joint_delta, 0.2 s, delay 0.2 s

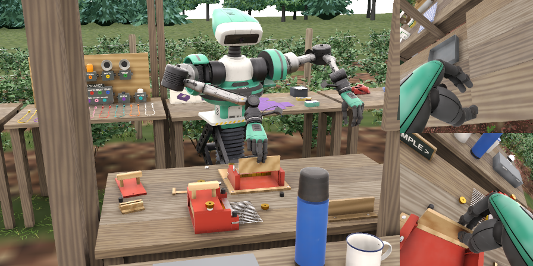R joints 105 40 -114 101 51 -69 93, 575 -161 963, 7 -3 -100, 94 -32 8, 1, tips 15 37 124, 25 51 125, 5 54 125, -10 43 56, -22 42 51. L joints 32 102 -35 126 68 -49 46, 432 378 1008, 0 2 -100, -100 -8 0, 32, tips 15 -23 124, 24 -70 126, 6 -70 125, -10 -40 66, -21 -39 59. Torso joints 297. Base. Camera 1879 -911 1505, -90 35 -28, 37 93 -3

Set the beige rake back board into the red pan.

R493497499494494505503499t504519493i497490495m500491496r500501500l500500500 L500498501499500498499499t500501500i500499499m500499500r500500500l500500500 B500500500
